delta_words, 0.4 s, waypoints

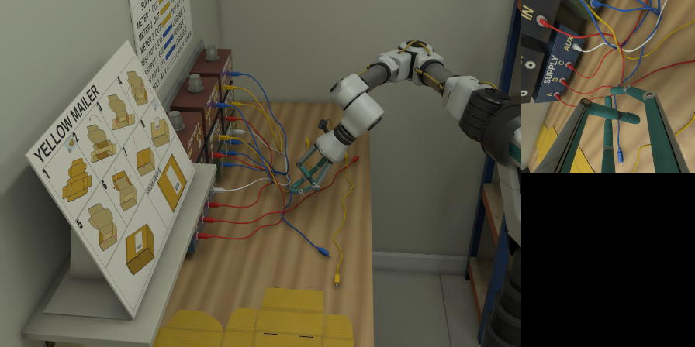R 56 941 1420, -62 78 9, 77 62 -12, 38, tips 0 53 154, 10 6 200, -9 6 200. Base. Camera 1038, -2 53 85, 100 3 0

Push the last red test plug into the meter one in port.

R right 51 up 2 away 77 cw 27 close 1t500500500i500500500m500500500 B500500500
